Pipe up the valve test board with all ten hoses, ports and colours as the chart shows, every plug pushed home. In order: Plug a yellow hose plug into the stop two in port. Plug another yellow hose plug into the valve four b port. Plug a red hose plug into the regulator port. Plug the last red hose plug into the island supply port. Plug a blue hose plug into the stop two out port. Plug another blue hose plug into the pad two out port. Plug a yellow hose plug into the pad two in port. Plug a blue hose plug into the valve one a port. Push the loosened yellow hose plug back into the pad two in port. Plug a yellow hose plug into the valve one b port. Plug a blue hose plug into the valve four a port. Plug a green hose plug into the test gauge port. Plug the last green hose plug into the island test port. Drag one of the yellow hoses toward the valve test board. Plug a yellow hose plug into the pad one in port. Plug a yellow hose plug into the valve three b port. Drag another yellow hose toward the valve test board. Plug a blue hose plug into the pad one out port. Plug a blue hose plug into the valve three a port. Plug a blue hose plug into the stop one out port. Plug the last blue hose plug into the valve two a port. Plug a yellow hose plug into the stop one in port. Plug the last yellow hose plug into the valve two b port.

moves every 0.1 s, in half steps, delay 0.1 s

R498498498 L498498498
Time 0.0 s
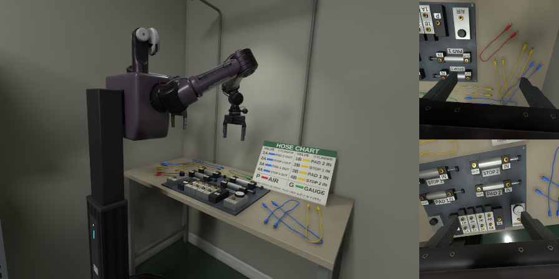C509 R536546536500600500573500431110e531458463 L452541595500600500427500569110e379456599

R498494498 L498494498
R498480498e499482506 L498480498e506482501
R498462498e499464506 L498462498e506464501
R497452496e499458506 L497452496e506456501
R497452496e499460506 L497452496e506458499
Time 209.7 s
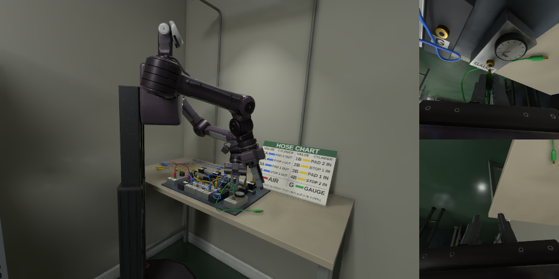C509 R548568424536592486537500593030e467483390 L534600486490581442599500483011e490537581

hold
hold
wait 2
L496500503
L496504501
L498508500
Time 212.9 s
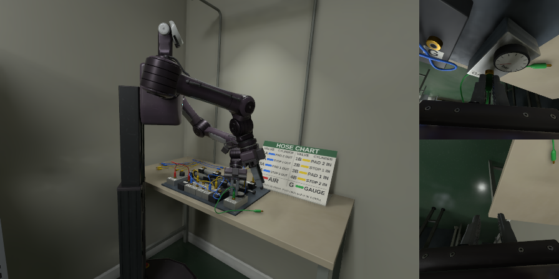C509 R548568424536592486537500593030e467483390 L534606485490581442598500483016e490537579

hold
L498494502
L499488508
L501474516
L500452522
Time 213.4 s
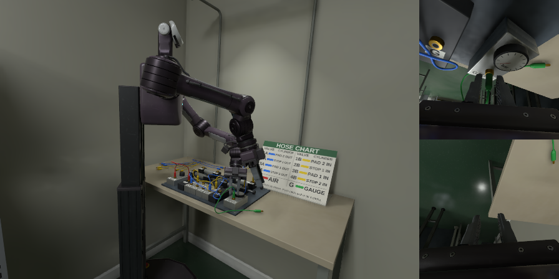C509 R548568424536592486537500593030e467483390 L534605486490581442599500483024e490537580

L501432526
L501414526501504496500
R498502509500498500500 L501404530502512489510e531464535
R498510523500494498500 L500402545504526479500e545438557
R498522547500488498500 L499410563505536471500e546420573
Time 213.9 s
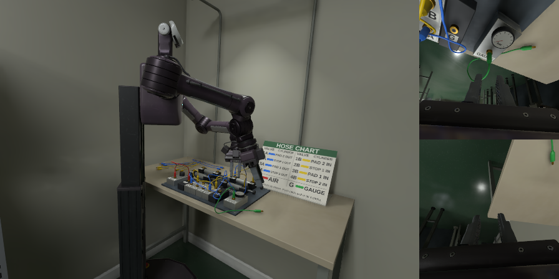C509 R548568425536592486536500593030e467483390 L535583494492582444597494477024e493533588

R500536577499482496500 L498428580506544466500e534412583
R502546599499476496500 L500450598508548464500e521408590
R501552608499472494500 L500474612508550464500e499418594
R500554610501472494500 L500490622508552464500e475442588
R500554610501472494500 L498498624508552466500
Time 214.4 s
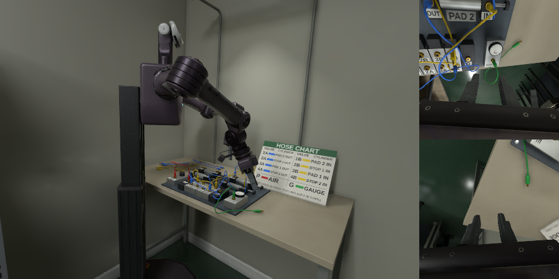C509 R549579446541591492519500598030e483482394 L535569516497587451576470442034e499511613

R501550606499474492500 L496500623510552468500
R499546596499476492500 L498500622512552467500
R500536575499480494500 L500500624513552469500
R498520545500488498500 L500500624513554469500
R498508521502494498500 L498500624513554471500
